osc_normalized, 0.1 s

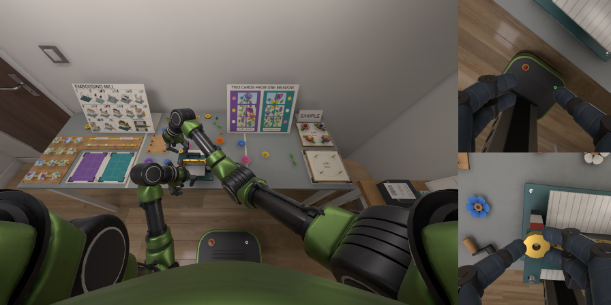R 538 255 136, 0 0 -100, 18 -98 0, 16, tips 0 -17 144, 12 16 146, -12 16 146. L 343 201 131, 0 0 -100, 52 -86 0, 38, tips 0 28 146, 12 -27 147, -12 -27 147. Base. Head 0 57. Camera 104 3 800, 54 0 -84, 0 -100 0

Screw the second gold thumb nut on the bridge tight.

[0.006, 0.000, 0.000, 0.000, 0.000, 0.000, 0.99, 0.000, -0.085, 0.044, 0.000, 0.064, 0.031, 0.000, 0.065, 0.031, 0.000, 0.000, 0.000, 0.000, 0.000, 0.000, 0.40, 0.000, 0.000, 0.000, 0.000, 0.000, 0.000, 0.000, 0.000, 0.000, 0.000, 0.000, 0.000, 0.000, 0.000]
